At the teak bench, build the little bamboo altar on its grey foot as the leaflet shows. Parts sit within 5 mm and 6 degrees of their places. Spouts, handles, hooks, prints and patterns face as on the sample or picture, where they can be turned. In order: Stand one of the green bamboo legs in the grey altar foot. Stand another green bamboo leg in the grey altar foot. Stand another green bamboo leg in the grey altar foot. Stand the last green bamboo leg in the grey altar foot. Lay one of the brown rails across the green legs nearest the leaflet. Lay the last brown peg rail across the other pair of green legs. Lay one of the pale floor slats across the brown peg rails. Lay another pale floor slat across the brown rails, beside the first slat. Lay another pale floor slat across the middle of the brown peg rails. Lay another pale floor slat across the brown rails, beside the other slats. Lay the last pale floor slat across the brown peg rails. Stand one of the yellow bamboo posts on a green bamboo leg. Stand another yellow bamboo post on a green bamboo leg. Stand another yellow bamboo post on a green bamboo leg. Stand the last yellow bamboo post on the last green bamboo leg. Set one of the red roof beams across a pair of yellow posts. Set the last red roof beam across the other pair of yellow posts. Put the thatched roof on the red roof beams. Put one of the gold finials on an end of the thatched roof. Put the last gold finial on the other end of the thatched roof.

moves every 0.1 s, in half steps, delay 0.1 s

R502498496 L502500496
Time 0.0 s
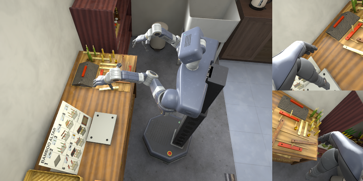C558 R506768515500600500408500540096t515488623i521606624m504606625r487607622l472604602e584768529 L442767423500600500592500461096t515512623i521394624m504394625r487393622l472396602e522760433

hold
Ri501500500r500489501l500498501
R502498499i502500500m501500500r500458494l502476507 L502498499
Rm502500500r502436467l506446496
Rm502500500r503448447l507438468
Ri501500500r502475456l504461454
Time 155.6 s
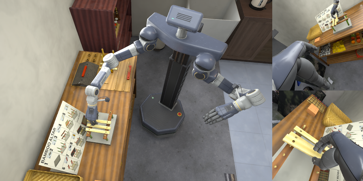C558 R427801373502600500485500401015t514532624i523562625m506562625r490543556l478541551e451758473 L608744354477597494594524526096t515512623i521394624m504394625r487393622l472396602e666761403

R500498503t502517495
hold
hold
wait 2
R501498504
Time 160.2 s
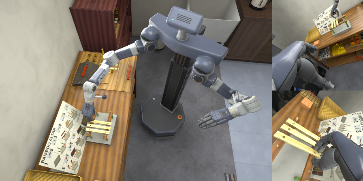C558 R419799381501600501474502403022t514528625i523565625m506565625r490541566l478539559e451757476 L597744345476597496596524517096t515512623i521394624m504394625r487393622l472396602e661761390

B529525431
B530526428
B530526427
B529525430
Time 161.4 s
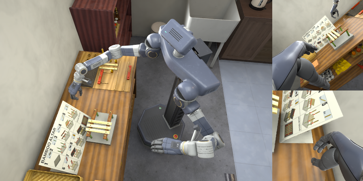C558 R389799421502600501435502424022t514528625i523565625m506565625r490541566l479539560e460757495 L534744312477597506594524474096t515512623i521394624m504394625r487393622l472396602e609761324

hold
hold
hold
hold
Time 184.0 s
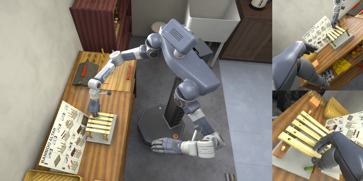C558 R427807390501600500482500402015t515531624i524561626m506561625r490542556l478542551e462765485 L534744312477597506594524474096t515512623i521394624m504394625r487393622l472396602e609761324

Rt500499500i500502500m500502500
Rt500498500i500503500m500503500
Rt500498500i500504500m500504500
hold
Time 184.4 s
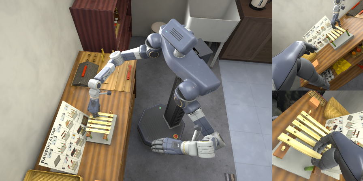C558 R427807390501600500482500402019t515528625i524562626m506562625r490542556l478542551e462765485 L534744312477597507594524474096t515512623i521394624m504394625r487393622l472396602e609761324

Ri500503500m500504501
Ri500503501
R500496500m500504501
R500488500i500503501
R500468503i500503500
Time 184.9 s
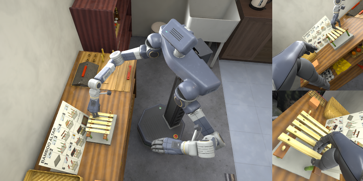C558 R427806390501600500482500402022t514527625i523564626m506564625r490542556l478542551e462765485 L534744312477597506594524474096t515512623i521394624m504394625r487393622l472396602e609761324

R500442506500502500500m500501500e487468503
R499424523500506500500t500501500i500500499m500498500r500498503l500500503
R497418548500508500500i500499500r500498506l501498505
R495428573500510500500i500498500r500499505l501497505
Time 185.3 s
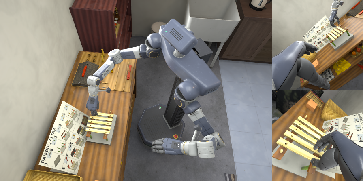C558 R427796391501600500480501402025t514527625i523567626m506567625r490542557l478542551e459760487 L534744312477597507594524474096t515512623i521394624m504394625r487393622l472396602e609761324

R494448593500512500500r500500503l501498504
R490466604500512500500r500500502l500500503e519496579
R490478607500512500500t500501500r500500502l500500502e526498581
R491488609502514499500r500500502l500500502
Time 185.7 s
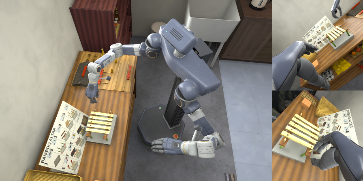C558 R426784410500600500472500404022t515528625i523565626m506565625r490540562l479539557e462758502 L534744312477597507594524474096t515512623i521394624m504394625r487393622l472396602e609761324

R493494610502514499500r500500502
R491498609500514500500r500500502
R491502609500514500500r500500502e550512566
R491506609500514500500e553510560
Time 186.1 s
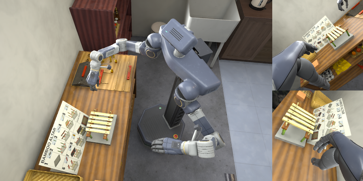C558 R424782433500600500462500408021t515529625i523565626m506565625r490540565l479539559e472761517 L534744312477597507594524474096t515512623i521394624m504394625r487393622l472396602e609761324

R491508609502516499500e555514553
R490512607502516499500e554516546
R490512607500516500500e555514542
R490514607500516500500e556514536
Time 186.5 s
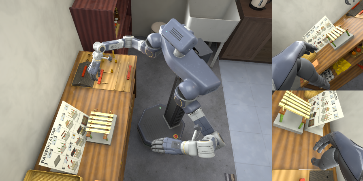C558 R423784457501600500451500413021t515529625i523565626m506565625r490540566l479539559e484764529 L534744312477597506594524474096t515512623i521394624m504394625r487393622l472396602e609761324

R493516607501516502500e553514530
R493518607501514502500e551512525
R492520606500514500500e547510520
R492522606502516499500e541508517
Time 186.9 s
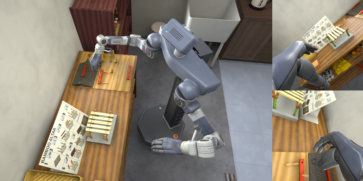C558 R422788480500600500441500419021t515529625i523565626m506565625r490540566l479539559e497767536 L534744312477597506594524474096t515512623i521394624m504394625r487393622l472396602e609761324

R492524606502516499500e537506515
R492524606500514500500e533504514
R490524604501514502500e528502510
R492526603501514502500e522502507
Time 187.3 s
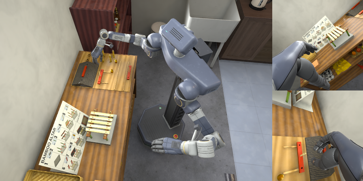C558 R420793503501600500433500426021t515529625i523565626m506565625r490540566l479539559e506769539 L534744312477597506594524474096t515512623i521394624m504394625r487393622l472396602e609761324

R492528603500514500500e517500507
R492532603500512500500e512498505
R493534602501512502500e507496505
R494536590501510502500e501496502
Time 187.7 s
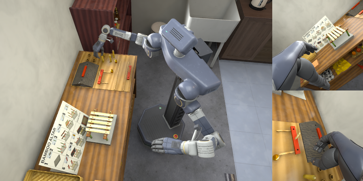C558 R419799526500600500425500433021t515529625i523565626m506565625r490540566l479539559e510769540 L534744312477597506594524474096t515512623i521394624m504394625r487393622l472396602e609761323

R495538573500508500500e496498498
R497532548502506499500e496500498
R500522521
R501510507
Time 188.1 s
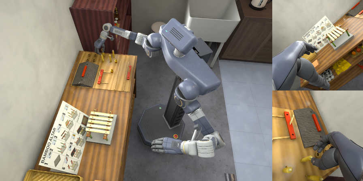C558 R418807542501600499421500438021t515529625i523565626m506565625r490540566l479539559e509768540 L534744312477597506594524474096t515512623i521394624m504394625r487393622l472396602e609761324

hold
hold
hold
hold
R503504500
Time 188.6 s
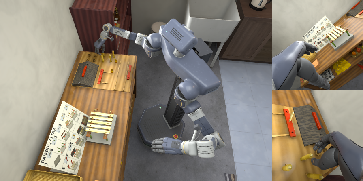C558 R418809543501600500421501439021t515529625i523565626m506565625r490540566l479539559e509769540 L534744312477597506594524474096t515512623i521394624m504394625r487393622l472396602e609761323

R503510500500500503500
R504518499
R504526499
R503532500
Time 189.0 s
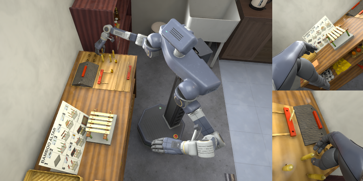C558 R418812543500600500421500439021t515529625i523565626m506565625r490540566l479539559e510770539 L534744312477597506594524474096t515512623i521394624m504394625r487393622l472396602e609761323

R502534499
R502530499
R503524500
R503514500
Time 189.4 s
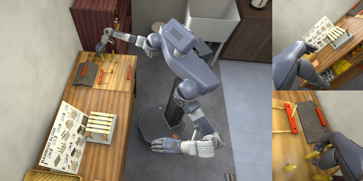C558 R418819543500600500421500439021t515529625i523565626m506565625r490540566l479539559e509773538 L534744312477597506594524474096t515512623i521394624m504394625r487393622l472396602e609761323

R501506502t500506500i500494500m500496500
R501502502m500495500
R502502499m500495500
R502500499t501504499i500497499m500498499
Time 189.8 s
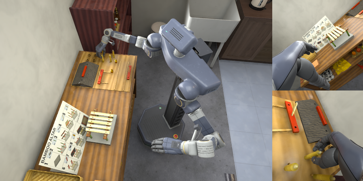C558 R418821543500600500421500439012t515533625i524560626m506561626r490540566l479539559e509774537 L534744312477597506594524474096t515512623i521394624m504394625r487393622l472396602e609761323

Rt501508497i500495498m500497498r500500498l500500499
Ri500496499m500498499r500500497l501500497
Rt500506498
Rt500508498i499495499m500496499r500500497
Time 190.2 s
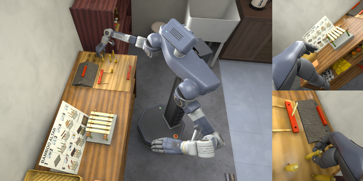C558 R418821542500600500421500439009t515536624i524558626m506560625r490540564l479539557e509774537 L534744312477597506594524474096t515512623i521394624m504394625r487393622l472396602e609761323

Rr500500497l500500498
Rl500500498
R501490502t501506498i499497499m500497499r500500497l500500498
R503478500t501505499i499498499m500498499l500501498
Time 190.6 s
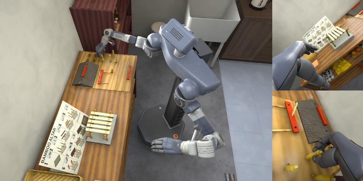C558 R418821542500600500421500439008t515536624i524558626m506560625r490540561l479539555e509774537 L534744312477597506594524474096t515512623i521394624m504394625r487393622l472396602e609761323

R503454497t501504499m500499499r500501498e503482513
R502434487t500503499r500502500l500501500e505476517
R504430459r500501501l500500501e506482513
R503434428l500500502
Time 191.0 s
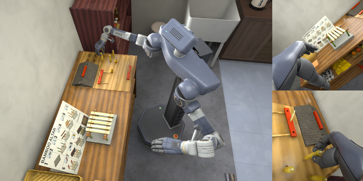C558 R418810540499600500421500439009t515535624i524558625m506560625r490541559l479541554e510771539 L534744312477597506594524474096t515512623i521394624m504394625r487393622l472396602e609761323

R503442410t501504499
R504452404m500498500
R502460400t501505499l501500500
R504464398e486498496
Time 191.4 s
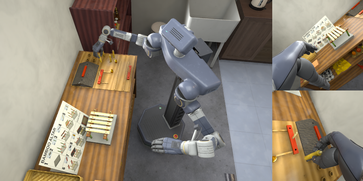C558 R418799521499600501421500439009t515535624i524558625m506560625r490541560l478540555e510770539 L534744312477597506594524474096t515512623i521394624m504394625r487393622l472396602e609761323

R504466398m500498499l500500499e479492497
R504466398t500504499e472494492
R504470395e465496488
R504472395e458490486
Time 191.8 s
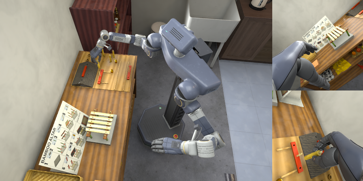C558 R417791498499600500421500439009t515535624i524558625m506560625r490541560l478540554e505769538 L534744312477597506594524474096t515512623i521394624m504394625r487393622l472396602e609761324

R503474397e454488484
R503474397498502501500e448486480
R504476395e445486474
R504476395e440482468
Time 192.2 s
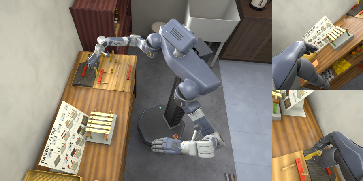C558 R417786475499600500421499439009t515535624i524558625m506560625r490541560l478540554e495767535 L534744312477597506594524474096t515512623i521394624m504394625r487393622l472396602e609761324

R504478395e437480462
R504478395e436478455
R504480395e437478446
R504482395e439476442
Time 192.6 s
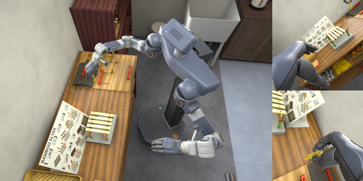C558 R416781452499600500421499439009t515535624i524558625m506560625r490541560l478540554e481762527 L534744312477597506594524474096t515512623i521394624m504394625r487393622l472396602e609761324

R504482395e441476435
R501482395e445476431
R503484394e450476424
R504486395498500501500e456476419
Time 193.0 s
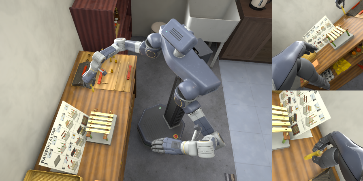C558 R416778428499600500421499439009t515535624i524558625m506560625r490541560l478540554e468757513 L534744312477597506594524474096t515512623i521394624m504394625r487393622l472396602e609761324

R504486395e462474417
R504486395
R503488394
R503490394
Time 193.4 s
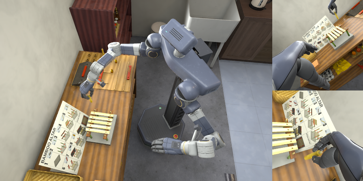C558 R416775405499600500421499439009t515535624i524558625m506560625r490541560l478540554e458751495 L534744312477597506594524474096t515512623i521394624m504394625r487393622l472396602e609761324

R504494395e489474406
R503496397e496472405
R503498397e505476400
R504502395e515482399
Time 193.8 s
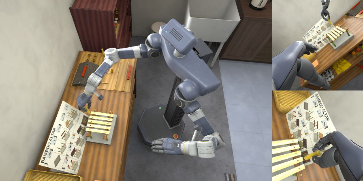C558 R415774381499600500421499439009t515535624i524558625m506560625r490541560l478540554e455745474 L534744312477597506594524474096t515512623i521394624m504394625r487393622l472396602e609761324

R503508397e524482400
R502516402
R502526424
R502534448
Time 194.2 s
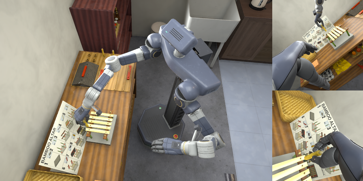C558 R415777358499600500421499439009t515535624i524558625m506560625r490541560l478540554e459741451 L534744312477597506594524474096t515512623i521394624m504394625r487393622l472396602e609761324

R500530476497500503500
R499518496
R498508504
hold
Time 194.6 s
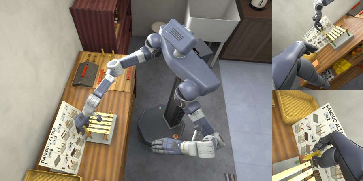C558 R414782353498600499421498439009t515535624i524558625m506560625r490541560l478540554e462743444 L534744312477597506594524474096t515512623i521394624m504394625r487393622l472396602e609761324

hold
R503498503
hold
R501500504
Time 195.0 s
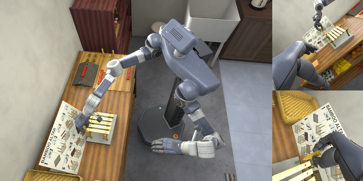C558 R414782353498600499421498439009t515535624i524558625m506560625r490541560l478540554e462743444 L534744312477597507594524474096t515512623i521394624m504394625r487393622l472396602e609761324

R501504504
R501508504
R501512504503500500500
R501514504
